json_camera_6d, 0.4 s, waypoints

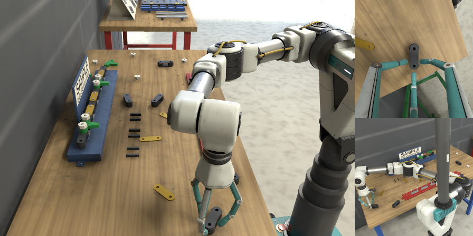R 77 251 801, -3 85 53, 56 45 -69, 39, tips 0 -26 199, 23 13 199, -23 13 199. Base. Camera 666, 3 -85 -53
{"arm": {"position": [0.077, 0.251, 0.801], "rotation": [0.829, -0.281, 0.484, 0.559, 0.454, -0.694], "gripper": 0.039, "thumb": [0.000, -0.026, 0.199], "index": [0.023, 0.013, 0.199], "middle": [-0.023, 0.013, 0.199]}, "base": [0.000, 0.000, 0.000]}

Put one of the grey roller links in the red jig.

{"arm": {"position": [0.077, 0.262, 0.808], "rotation": [0.829, -0.280, 0.485, 0.559, 0.453, -0.694], "gripper": 0.040, "thumb": [0.000, -0.026, 0.199], "index": [0.022, 0.014, 0.200], "middle": [-0.023, 0.014, 0.199]}, "base": [0.000, 0.000, 0.000]}
